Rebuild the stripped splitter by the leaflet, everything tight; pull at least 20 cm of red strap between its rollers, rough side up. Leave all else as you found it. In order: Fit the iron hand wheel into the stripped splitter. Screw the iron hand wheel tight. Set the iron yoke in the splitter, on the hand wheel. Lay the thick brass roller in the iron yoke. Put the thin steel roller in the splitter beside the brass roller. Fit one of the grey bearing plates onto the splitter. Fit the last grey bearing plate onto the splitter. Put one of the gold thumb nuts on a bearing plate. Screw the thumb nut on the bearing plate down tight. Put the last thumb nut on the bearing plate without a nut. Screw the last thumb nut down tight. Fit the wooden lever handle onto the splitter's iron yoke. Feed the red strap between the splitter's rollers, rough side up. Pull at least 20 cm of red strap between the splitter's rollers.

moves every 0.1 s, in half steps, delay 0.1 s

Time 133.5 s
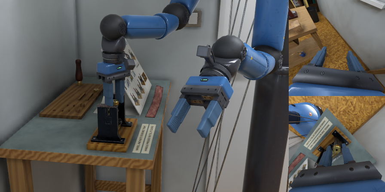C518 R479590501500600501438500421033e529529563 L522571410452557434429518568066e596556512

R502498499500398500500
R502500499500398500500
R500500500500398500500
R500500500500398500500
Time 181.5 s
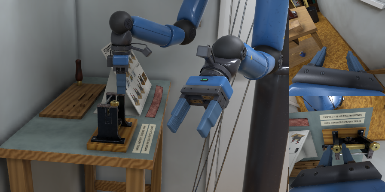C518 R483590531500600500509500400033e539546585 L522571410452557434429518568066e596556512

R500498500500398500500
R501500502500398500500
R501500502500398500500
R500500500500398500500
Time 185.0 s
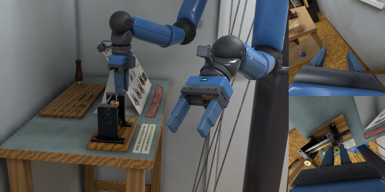C518 R483590531500600500552500585022e539546585 L522571410452557434429518568066e596556512

R500500500500608500500
R500500500500610500500
R500500500500610500500
R500500500500608500500
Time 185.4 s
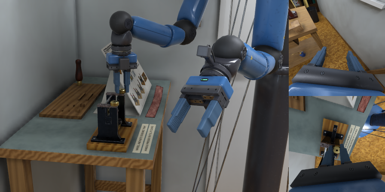C518 R483590531500600500598500518022e540546585 L522571410452557434429518568066e596556512

R499500498500608500500
R499500498500610500500
R499500498500610500500
R499500498500608500500
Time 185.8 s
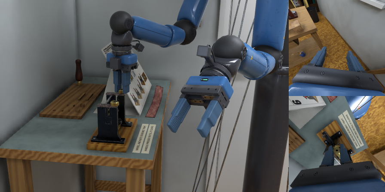C518 R483590531500600500580500439022e540546585 L522571410452557434429518568066e596556512

R498500501500608500500
R498500501500608500500
R498500501500610500500
R498500501500610500500
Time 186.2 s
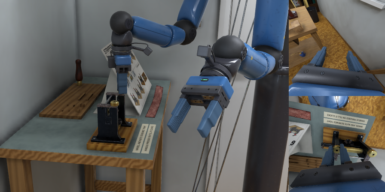C518 R483590531500600500509500400022e540546585 L523571410452557434429518568066e596556512

R498500501500608500500
R498500501500608500500
R498500501500610500500
R498500501500610500500
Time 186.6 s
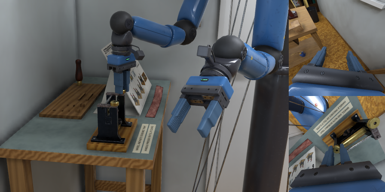C518 R483590530500600500432500426022e540546585 L522571410452557434429518568066e596556512

R498500501500610500500
R498500501500610500500
R499500502500608500500
R499500502500608500500
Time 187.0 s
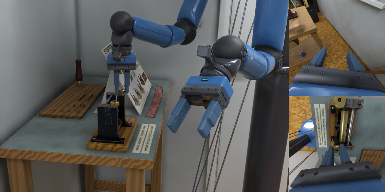C518 R483590530500600500400500501022e540546585 L522571410452557434429518568066e596556512

R501498502500602500500
R501498502500562500500
R501498502500520500500
R501498502500504500500
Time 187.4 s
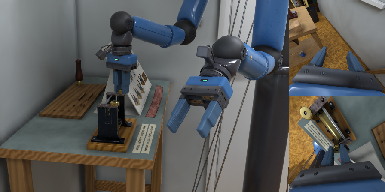C518 R483590530500600500417500556022e540546585 L522571410452557434429518568066e596556512

hold
R501498502500500500511
hold
hold
hold
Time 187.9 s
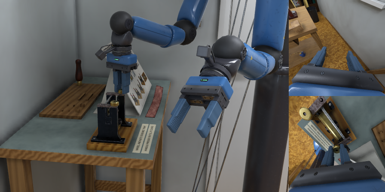C518 R483590530500600500418500557026e540546585 L522571410452557434429518568066e596556512

R500500500500492500500
R500500500500454500500
R500500500500412500500
R500500500500394500500
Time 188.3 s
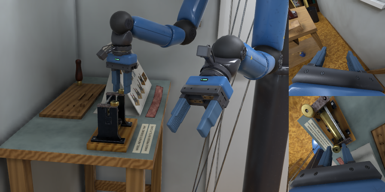C518 R483590531500600500410500544033e540546585 L522571410452557434429518568066e596556513

R500500500500392500500
R500500500500392500500
R502500499500392500500
R502498499500392500500
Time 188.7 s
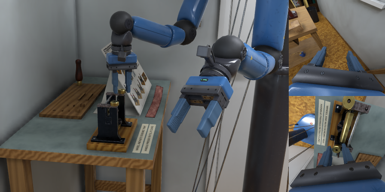C518 R483590531500600500407500464033e540546585 L522571410452557434429518568066e596556512

R500498500500390500500
R500500500500390500500
R500500500500392500500
R500500500502392499500
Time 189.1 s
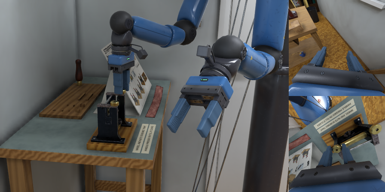C518 R483590531500600500464499407033e540546585 L522571410452557434429518568066e596556512

R500500500502390499500
R500500500500392500500
R501500502500392500500
R501498502500392500500
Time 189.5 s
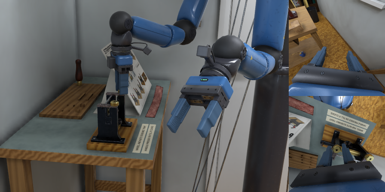C518 R483590530500600500545500411033e540546585 L522571410452557434429518568066e596556512

R500498500500392500500
R500500500500390500500
R500500500500390500500
R502500499500392500500
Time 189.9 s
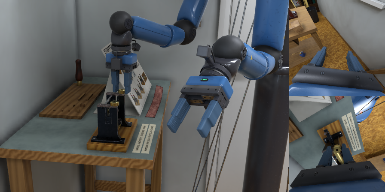C518 R483590531500600500596500473033e540546585 L522571410452557434429518568066e596556512

R500500500500392500500
R500500500500392500500
R500498500500392500500
R500498500500390500500
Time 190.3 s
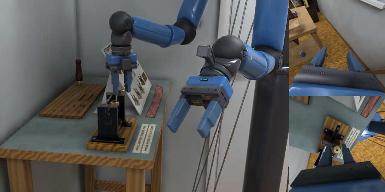C518 R483590531500600500585500553033e539546585 L522571410452557434429518568066e596556512

R500500500500390500500
R501500502500392500500
R501500502500392500500
R500500500500392500500
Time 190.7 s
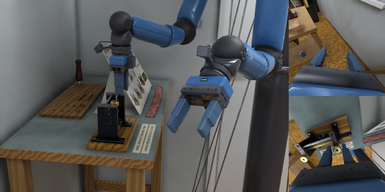C518 R483590531500600500518500598033e539546585 L522571410452557434429518568066e596556512

R502500499500398500500
R502498499498436501500
hold
R500500500500498500500
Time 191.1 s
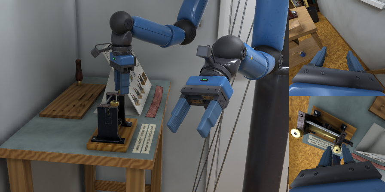C518 R483590531500600500451500587033e540546585 L522571410452557434429518568066e596556512

hold
R500500500500500500467
hold
hold
hold
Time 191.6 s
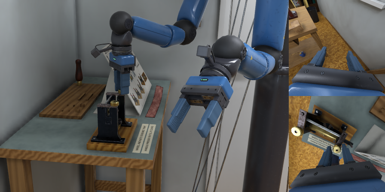C518 R483590530500600500450500587033e540546585 L522571410452557434429518568066e596556512

hold
hold
R500498500500508500500
R500498500500546500500
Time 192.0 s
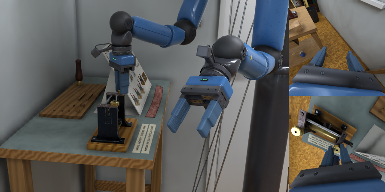C518 R483590531500600500450500587024e540546585 L522571410452557434429518568066e596556512

R500498500500588500500
R500498500500606500500
R500498500500608500500
R500498500500608500500
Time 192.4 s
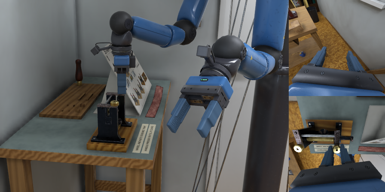C518 R483590531500600500503500600024e540546585 L522571410452557434429518568066e596556512

R500498500500610500500
R500498500500610500500
R500498500500608500500
R500498500500608500500
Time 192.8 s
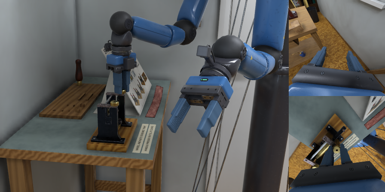C518 R483590531500600500576500565024e540546585 L522571410452557434429518568066e596556512

R500498500500610500500
R500498500500610500500
R500498500500608500500
R500498500500608500500
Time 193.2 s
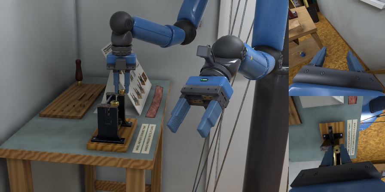C518 R483590531500600500599500487024e540546585 L522571410452557434429518568066e596556512

R500498500500608500500
R500498500500608500500
R500498500500610500500
R500498500500610500500
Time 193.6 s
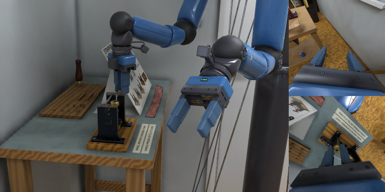C518 R483590531500600500557500418024e540546585 L522571410452557434429518568066e596556512

R498498501500610500500
R498498501500610500500
R498498501500608500500
R498498501500608500500
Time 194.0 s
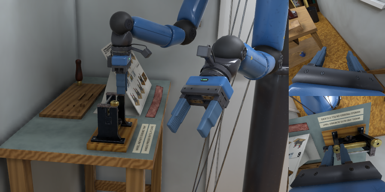C518 R483590531500600500477500403024e540546585 L522571410452557434429518568066e596556512

R498498501500608500500
R498498501500610500500
R498498501500610500500
R498498501500610500500
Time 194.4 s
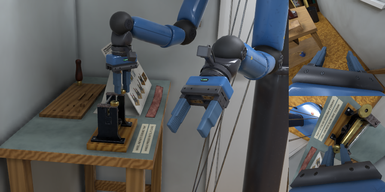C518 R483590530500600500413500451024e540546585 L522571410452557434429518568066e596556512

R500498500500608500500
R500498500500608500500
R500498500500602500500
R500498500500564500500
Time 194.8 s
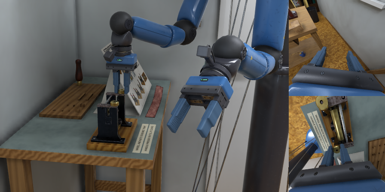C518 R483590530500600500405500532024e540546585 L522571410452557434429518568066e596556512

hold
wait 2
R500498500500500500510
R500498500500500500509
hold
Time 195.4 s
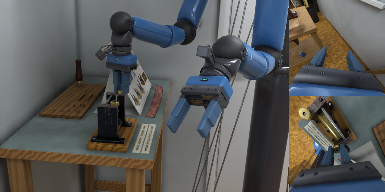C518 R483590531500600500418500557024e540546585 L522571410452557434429518568066e596556512

hold
hold
R501500502
R501500502500476500500
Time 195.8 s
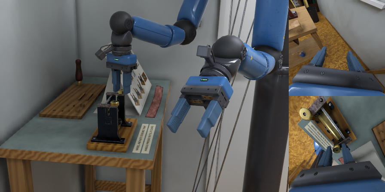C518 R483590530500600500418500557033e540546585 L522571410452557434429518568066e596556512

R501500502500430500500
R500500500500400500500
R500500500500394500500
R500500500500392500500
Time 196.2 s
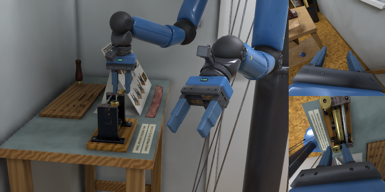C518 R483590531500600500400500505033e540546585 L522571410452557434429518568066e596556512

R500500500500390500500
R500500500500392500500
R502498499500392500500
R502498499500390500500
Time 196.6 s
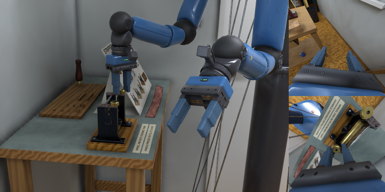C518 R483590531500600500429500430033e540546585 L522571410452557434429518568066e596556512

R501500502500390500500
R501500502500392500500
R500500500500392500500
R500500500500390500500
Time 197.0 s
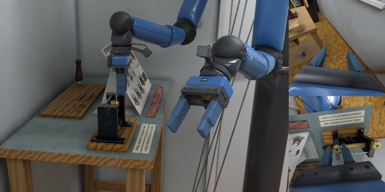C518 R483590531500600500504500400033e540546585 L522571410452557434429518568066e596556512

R500500500500390500500
R500500500500392500500
R500498500500392500500
R500498500500392500500
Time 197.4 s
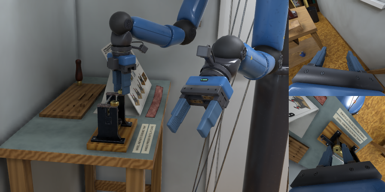C518 R483590531500600500577500436033e540546585 L522571410452557434429518568066e596556512

R500500500500390500500
R500500500500390500500
R500500500501392502500
R501500502501392502500
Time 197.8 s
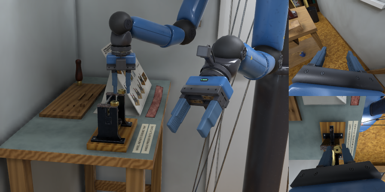C518 R483590530500600500599500514033e539546585 L522571410452557434429518568066e596556512

R502498501500392500500
R502498499500392500500
R500500500500390500500
R500500500500390500500
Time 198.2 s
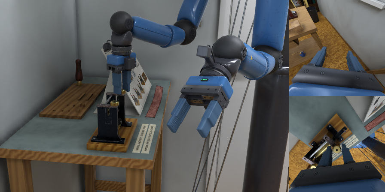C518 R483590531500600500556500583033e540546585 L522571410452557434429518568066e596556512

R500500500500392500500
R500500500500392500500
R500500500500390500500
R500498500500416500500
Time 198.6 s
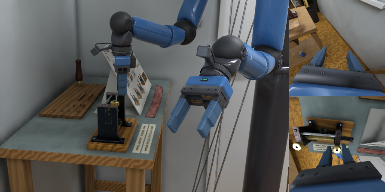C518 R483590531500600500476500597033e540546585 L522571410452557434429518568066e596556512

R500498500500460500500
hold
hold
R501500502500500500467
hold
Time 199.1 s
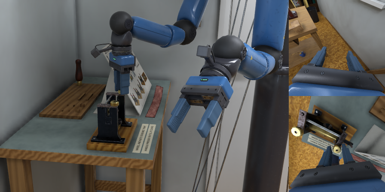C518 R483590530500600500450500587033e540546585 L522571410452557434429518568066e596556512

hold
hold
hold
hold
R500500500500508500500
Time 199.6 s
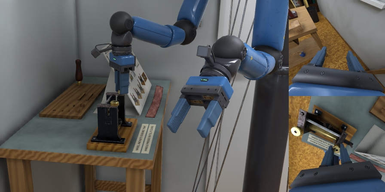C518 R483590531500600500450500587023e540546585 L522571410452557434429518568066e596556512

R500500500500548500500
R500500500500588500500
R500500500500604500500
R500500500500608500500
